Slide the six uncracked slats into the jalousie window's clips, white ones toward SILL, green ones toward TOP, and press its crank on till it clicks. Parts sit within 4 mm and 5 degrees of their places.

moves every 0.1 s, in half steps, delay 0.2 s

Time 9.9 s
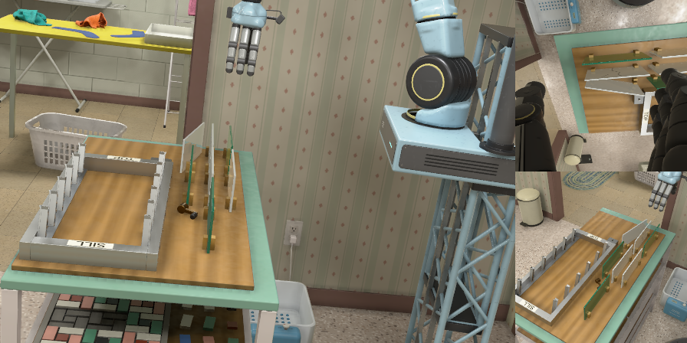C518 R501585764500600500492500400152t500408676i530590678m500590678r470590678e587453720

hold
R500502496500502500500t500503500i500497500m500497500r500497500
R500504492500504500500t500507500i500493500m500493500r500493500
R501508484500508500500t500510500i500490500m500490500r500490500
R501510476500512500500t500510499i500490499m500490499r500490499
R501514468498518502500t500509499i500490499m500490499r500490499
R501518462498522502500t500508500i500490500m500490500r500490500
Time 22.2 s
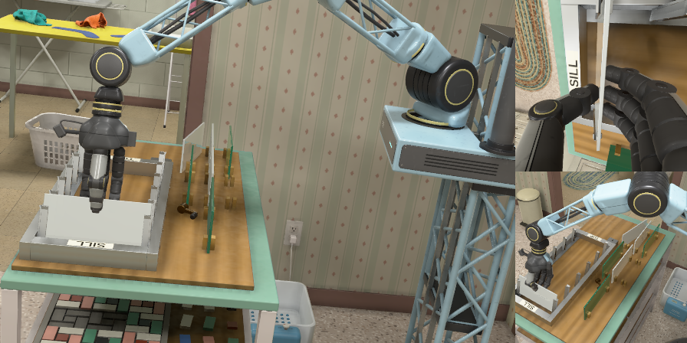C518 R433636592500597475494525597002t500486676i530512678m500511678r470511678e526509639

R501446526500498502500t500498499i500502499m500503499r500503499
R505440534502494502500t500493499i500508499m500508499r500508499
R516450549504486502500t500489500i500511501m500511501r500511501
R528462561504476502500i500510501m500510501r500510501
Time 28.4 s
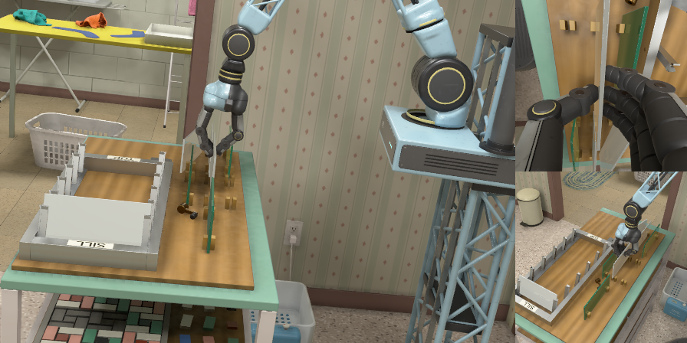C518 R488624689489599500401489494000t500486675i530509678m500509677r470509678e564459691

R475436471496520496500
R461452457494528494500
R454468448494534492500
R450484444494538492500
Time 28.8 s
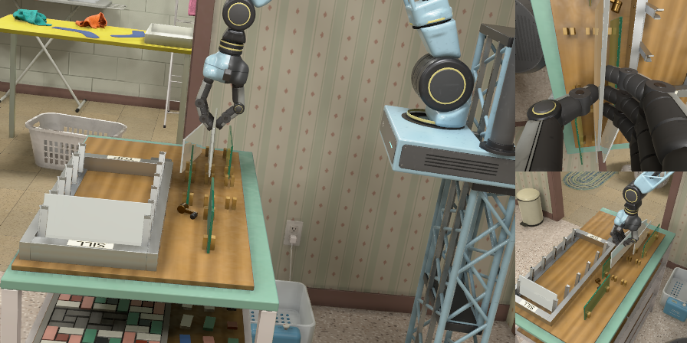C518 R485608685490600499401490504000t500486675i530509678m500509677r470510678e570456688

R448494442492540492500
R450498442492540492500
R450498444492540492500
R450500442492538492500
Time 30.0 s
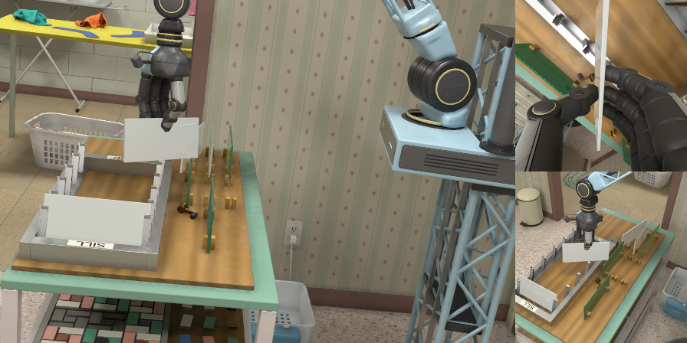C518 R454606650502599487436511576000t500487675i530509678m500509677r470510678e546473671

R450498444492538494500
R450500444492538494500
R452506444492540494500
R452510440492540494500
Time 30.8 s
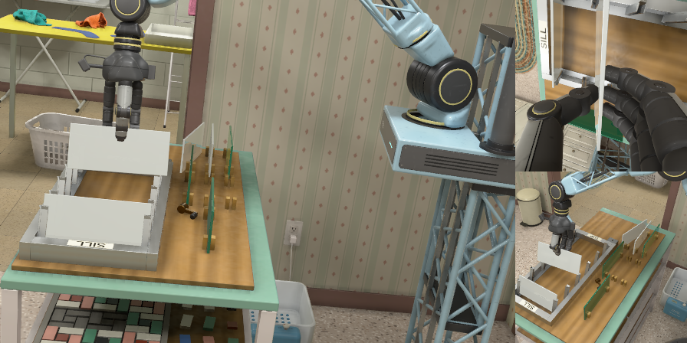C518 R434610626503597476486524596000t500487675i530509678m500509677r470510678e532489659

R496520488
R500508496
R500498500500500500500
hold
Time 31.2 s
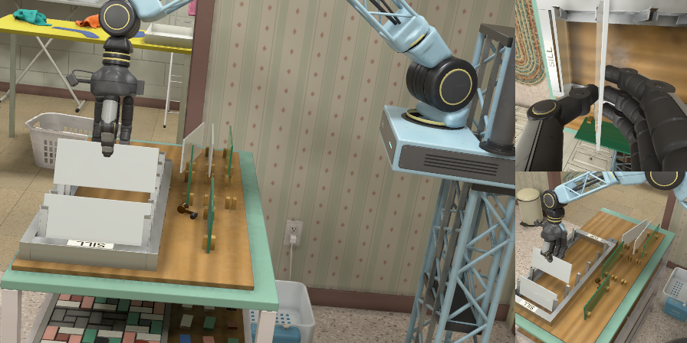C518 R431616621501597474494526596000t500486675i530509678m500509677r470509677e530493657

hold
R502502502
R502508502498502500500
R500516500
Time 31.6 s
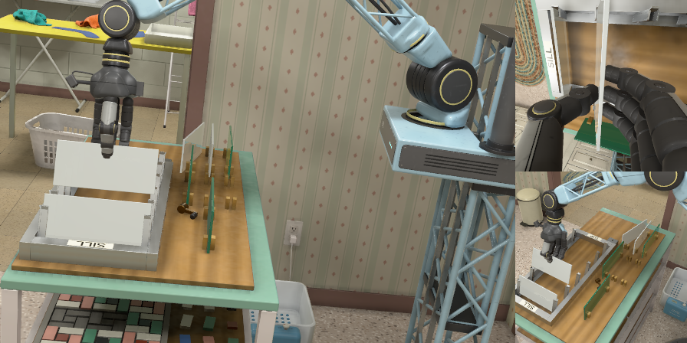C518 R431616621502597475494525597000t500486675i530509678m500509677r470509677e529493657

R500520494
R502526490
R502532486
R503542484502500500500
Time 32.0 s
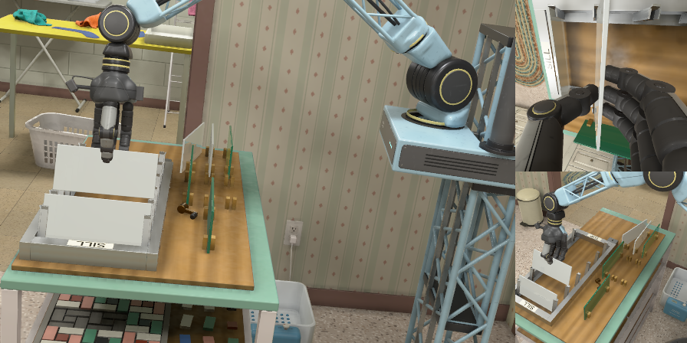C518 R431620620501597474495526596000t500486675i530509678m500509677r470509677e528495656

R503550480
R503552478
R505550482
R502542486
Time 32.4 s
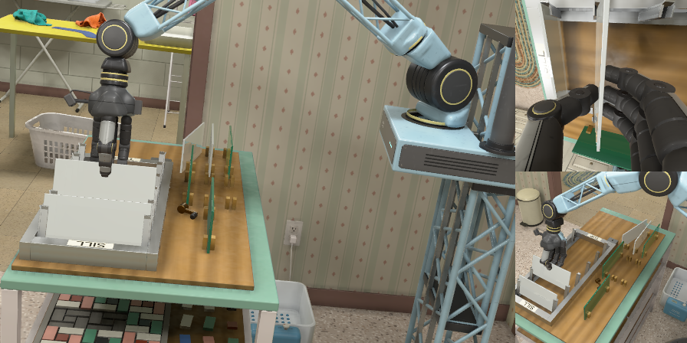C518 R432629617502597475495525597000t500487675i530509678m500509677r470509677e525500653

R504532488
R502522492
R502514496
R502510496
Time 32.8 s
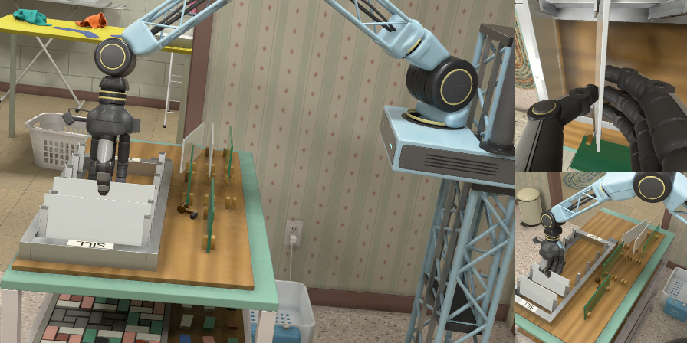C518 R432637614502597475495525597000t500487675i530509678m500509677r470509677e523504652

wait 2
R502506500t500512495i500493497m500494498r500493497
R502502502t500499500i500499500m500499500r500499500
R502498502i500501500m500501500r500501500
R502492504
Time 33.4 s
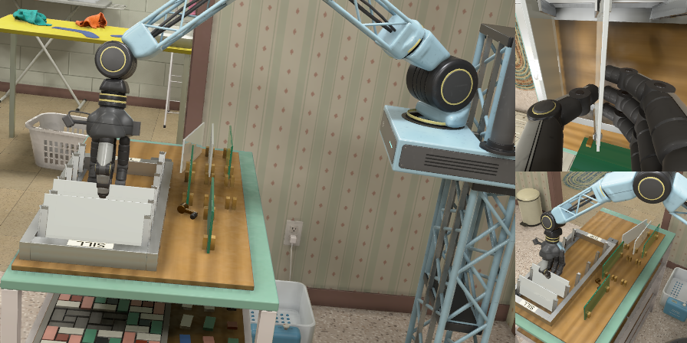C518 R432637614501597475495525597001t500486675i530510678m500510678r470510677e524504652

R502478508t500500499i500501500m500501500r500501500
R501460516t500499499m500501499
R503446520500496502500t500495499i500505499m500505499r500505499
R509446522502492502500t500489500i500512499m500511499r500511499
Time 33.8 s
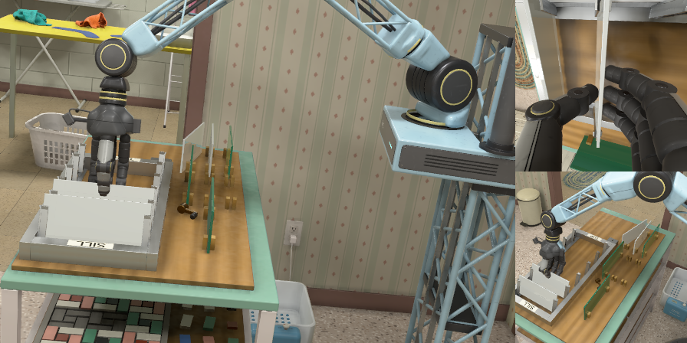C518 R432633615501597475495525597004t500484675i530512678m500512678r470512678e525502653

R523454519504482502500t500489501i500513500m500511501r500512500
R537464517506472504500t500493501i500509500m500508501
R548474514506464506500m500504501r500504501
R552484512508460508500t500499501
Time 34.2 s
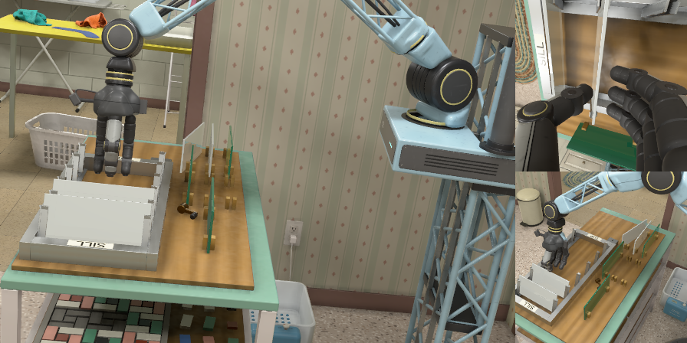C518 R436624619502597477483523596024t500474675i530523678m500522678r470523677e530493655

R552492510508460506500
R554496506508460506500
R554500508508460506500
R554498508506460506500
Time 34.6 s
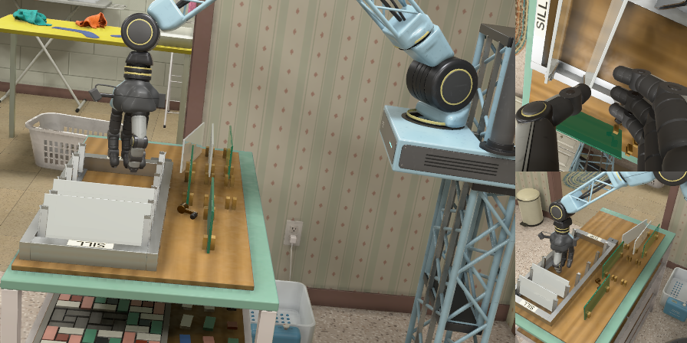C518 R447622621502598482456517588027t500473676i530524677m500524678r470524678e536486657

R552498506506462506500
R554498506508462506500i500500501
R554500506508460508500
R554500506508460506500
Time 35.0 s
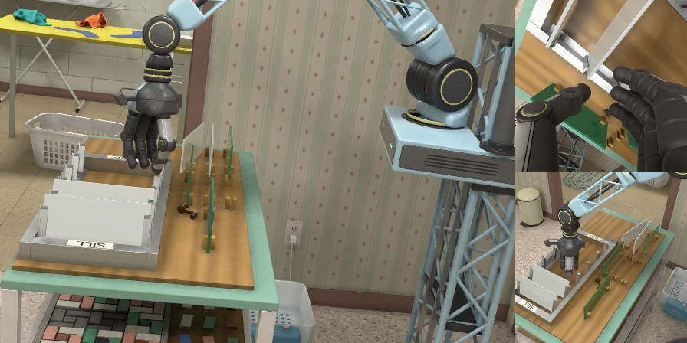C518 R457621623501599487433510574027t500473676i530524678m500524678r470524678e542479658

R554498506508462506500
R554498506508462506500
R554498506506460506500
R554498508506460506500
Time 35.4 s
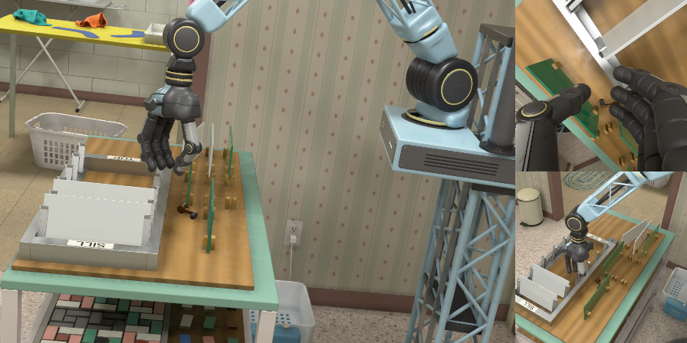C518 R468621624498600493415502552027t500473676i530524678m500524678r470524678e548473658

R552500508508460508500
R554500506508462508500
R554504506508462506500
R554506508506462506500
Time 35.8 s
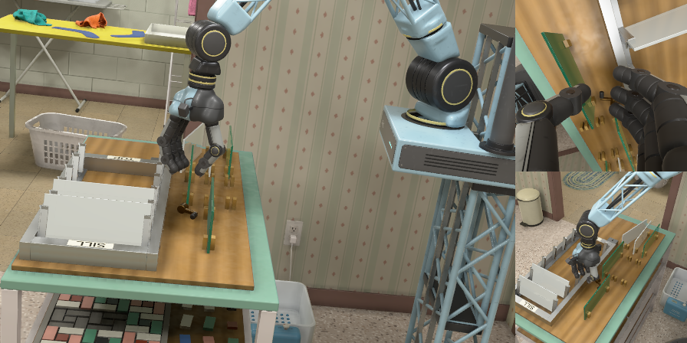C518 R481621625494600497403495524027t500473676i530524678m500524678r470524678e555468659

R552514506506462506500
R546520503506466506500
R532528503506476504500
R518528505504488502500
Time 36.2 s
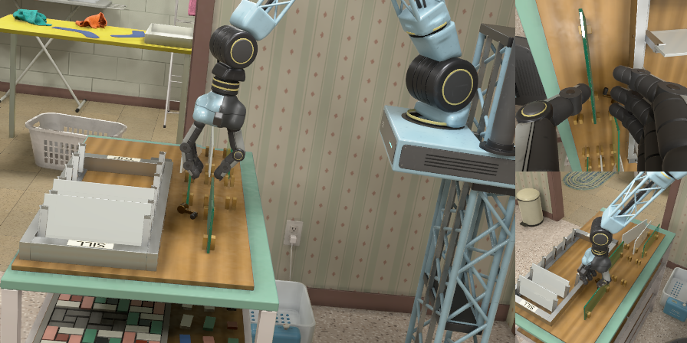C518 R489624626490599499401490500027t500473676i530524678m500524678r470524678e560465659

R508518502
hold
R500500500
hold
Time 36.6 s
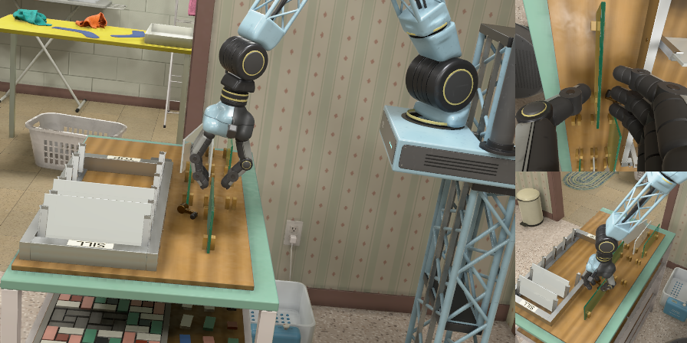C518 R492628627489599500401489495027t500473676i530524678m500524678r470524678e560466658

hold
R498508498t500503500i500496500m500497500r500497500
R498518496500498502500t500505500i500494500m500495500r500495500
R498532498
R500538500t500505500i500494500m500495500r500495500
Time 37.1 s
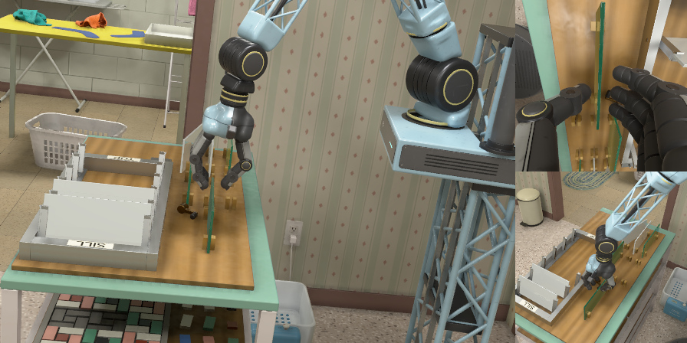C518 R491630626489599500401489495023t500475676i530522678m500522678r470522678e558467657

R500538502t500505500i500494500m500495500r500495500
R500534500t500505500i500494500m500495500r500495500
R500526500t500505500i500494499m500495500r500495500
R500516500t500505500i500494499m500495500r500495500
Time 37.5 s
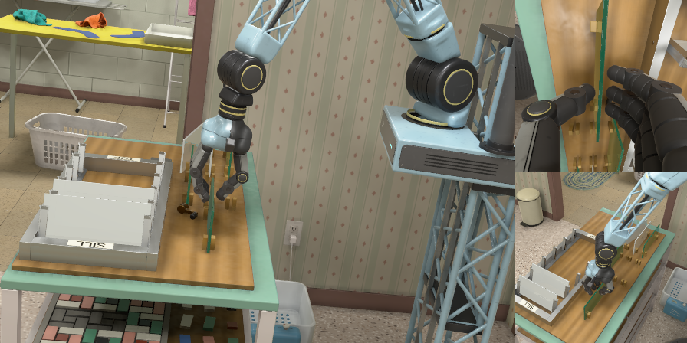C518 R491637626488599500401488494012t500481676i530515679m500516678r470516678e554471654

R500506500t500505500i500494500m500495500r500495500
Rt500505500i500495500m500495500r500495500
Rt500499500i500501500m500495500r500495500
Rt500505498i500497499m500498499r500498499
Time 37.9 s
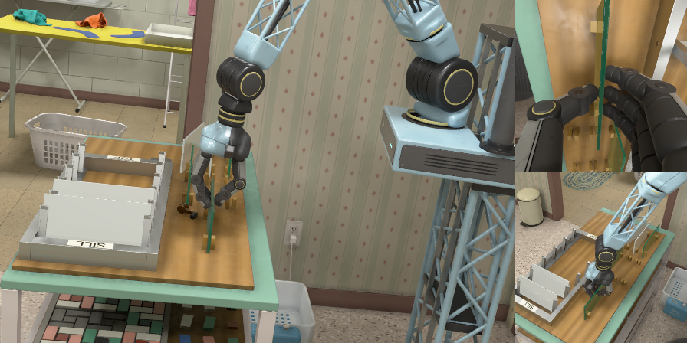C518 R491639626488599500401488494003t500485676i530510679m500511678r470511678e553472653

Rt500515492i500492496m500493496r500493496
Rt500525487i500487494m500489494r500490494
Rt500526486i500486493m500488494r500488494
R500492500t500525487
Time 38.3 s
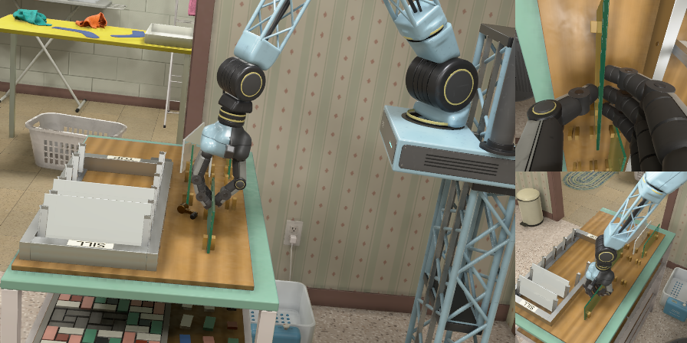C518 R491639626488599500401488494000t500486675i530509678m500509678r470510677e553472653

R500476500i500487494
R500452500
R500426502
R502406502
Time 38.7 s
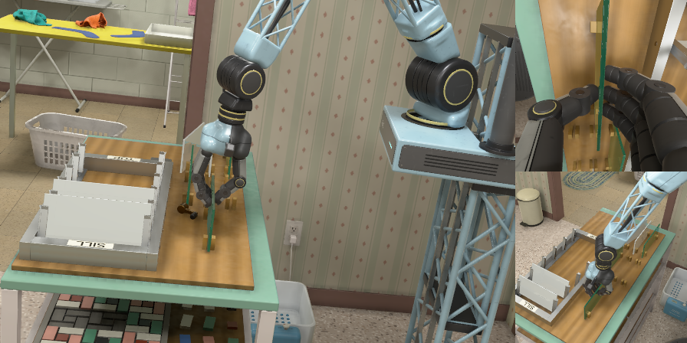C518 R491635626488599500401488494000t500486675i530509678m500509677r470510677e555470654

R500396502
R494402504498504498500
R484416509498512496500
R469434519496520496500
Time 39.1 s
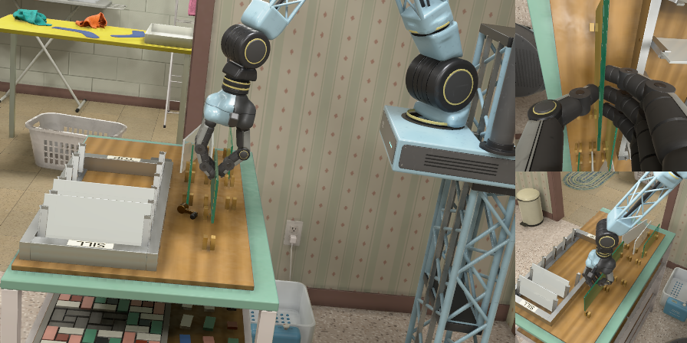C518 R491616626488599499401488495000t500487675i530509678m500509677r470510677e566461661

R455450529496528494500
R449466534494536492500
R445482536492538492500
R445492538492540492500
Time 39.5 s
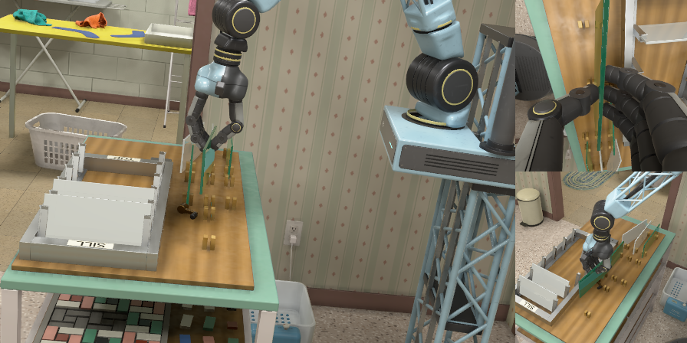C518 R483606631492600498401492514000t500487675i530509678m500509677r470510677e567459666

R445494540494540494500
R443498538494540494500
R443498536494538494500
R443500538492538492500
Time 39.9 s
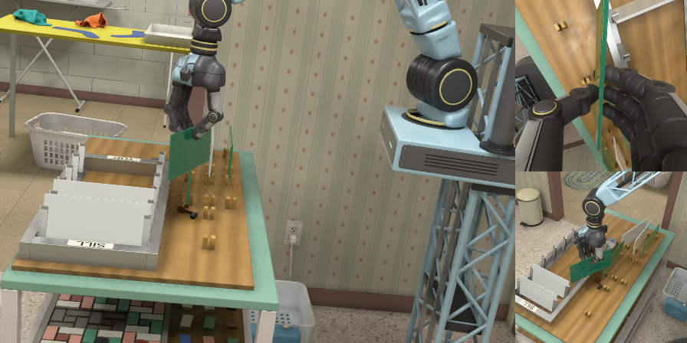C518 R472605639496600495409499541000t500487675i530509678m500509677r470510677e560463668

R445498538492538492500
R445500538492540492500
R445498538494540494500
R445500540494538494500
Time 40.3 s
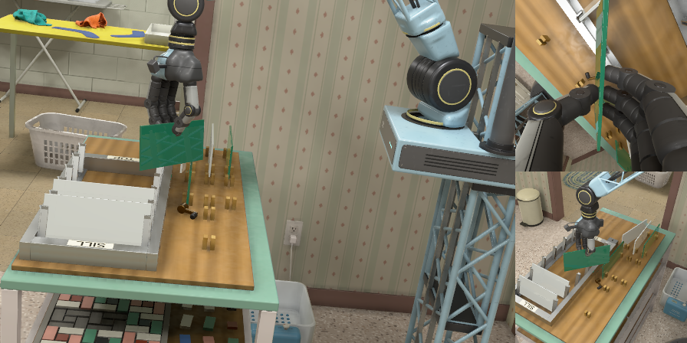C518 R461606646500600490423507564000t500487675i530509678m500509677r470510677e552468670

R445498538494538494500
R445498538492538494500
R445498538492540494500
R447500538492540494500
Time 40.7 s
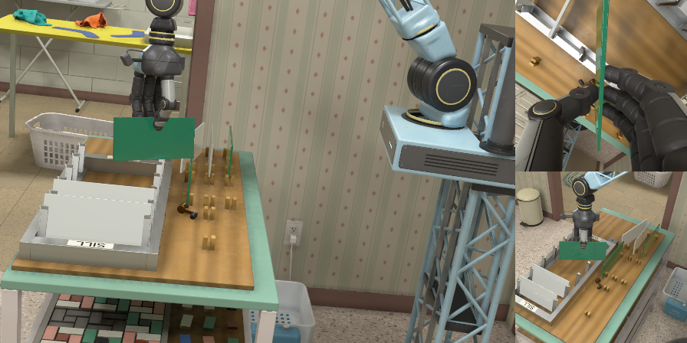C518 R449606654502599486444513582000t500487675i530509678m500509677r470510677e544474672

R445500538494538492500
R445504536494538492500
R445508534492538494500
R451518530492538494500
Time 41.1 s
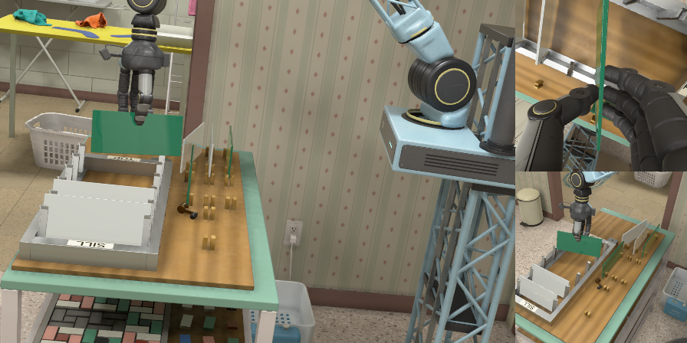C518 R437607662503598480473520594000t500487675i530509678m500509677r470510677e536481675

R457526523494532496500
R468534509496524496500
R482532499498514498500
R494522498
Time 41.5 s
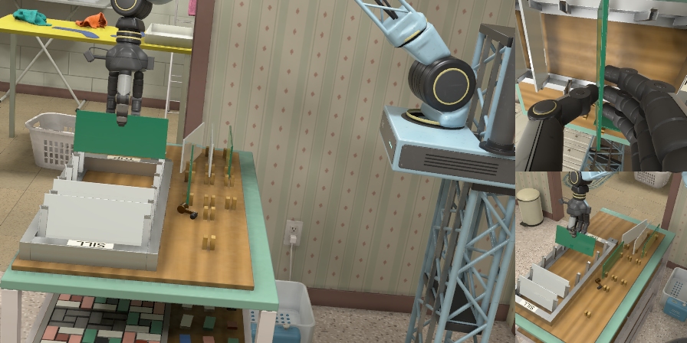C518 R429612666502597476492524597000t500487675i530509678m500509677r470510677e529489677

R500508498
hold
hold
hold
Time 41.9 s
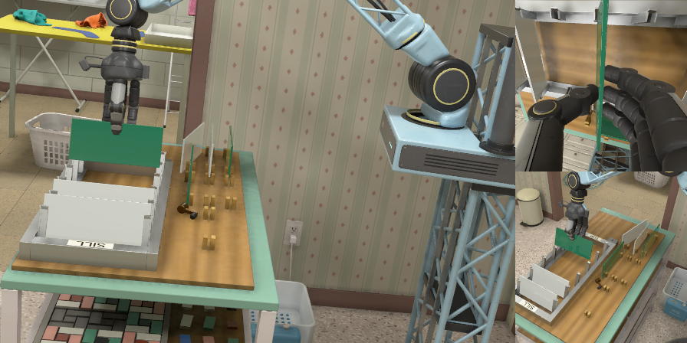C518 R428616665502597476495524597000t500487675i530509678m500509677r470510677e527491677

R502502498498502500500
R502508496
R504516494
R502520492
R502526490
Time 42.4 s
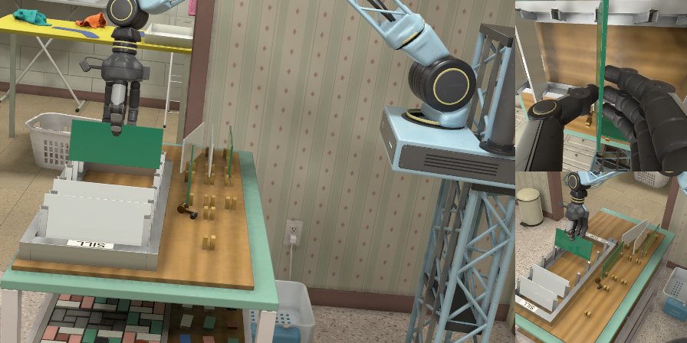C518 R428617665501597475495525597000t500487675i530509678m500509677r470510677e527492677

R502532490498500500500
R502542486496500500500
R503552484494500500500
R503554482
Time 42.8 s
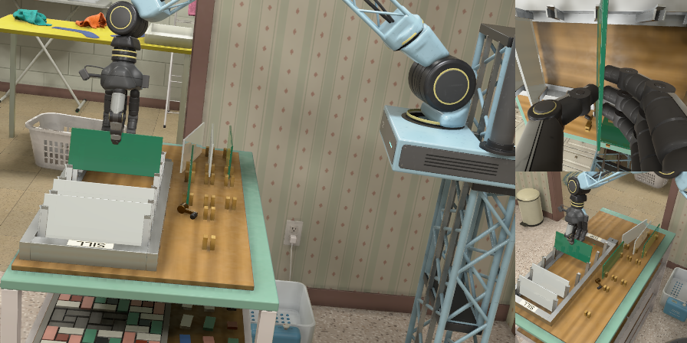C518 R429623663501597475495525597000t500487675i530509677m500509677r470510677e524495676

R503552484
R503540484
R502532488
R502522492
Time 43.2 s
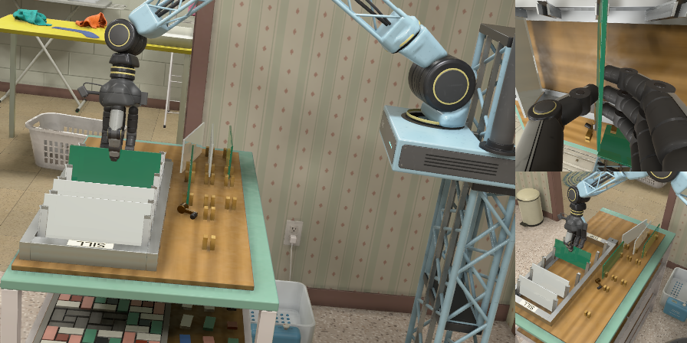C518 R429633660502596473495527596000t500487675i530509677m500509677r470510677e521500676

R502514494
R502508496t500523488i500486494m500488494
hold
hold
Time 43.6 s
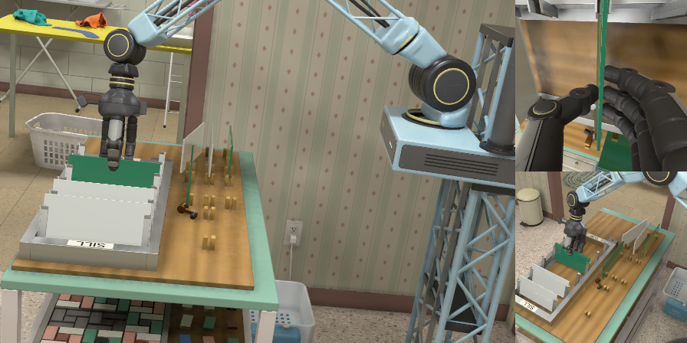C518 R429637658501596473495528596000t500487675i530509677m500509677r470510677e520501676

R500506498t500512495i500493498m500494498r500494498
R500500500t500500501i500499500m500500501r500499500
R500498500t500499500i500501500m500501500r500501500
R500492502
R500478508t500499499i500501499m500500499r500501499
R499460516m500500499
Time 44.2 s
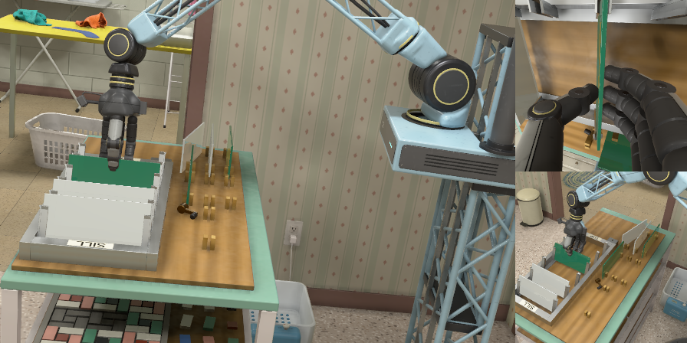C518 R429636658502596472495528596003t500485676i530511678m500512678r470512678e520501676

R501444526500498502500t500495499i500504499m500505499r500504499
R507440536502494502500t500491500i500511500m500511500r500509500
R516450553504486502500t500490501i500512501m500512501r500511501
R526462567506476504500t500493501m500508501
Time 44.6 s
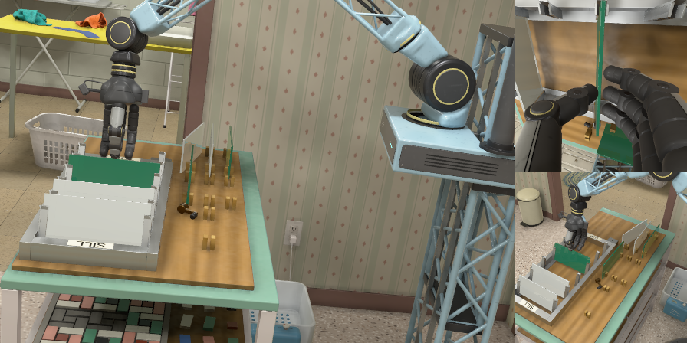C518 R429627663501596473493527596011t500481675i530515677m500516677r470515677e524495678

R533478581508468506500
R537488587508464506500
R541496585508462506500
R543500587510460506500
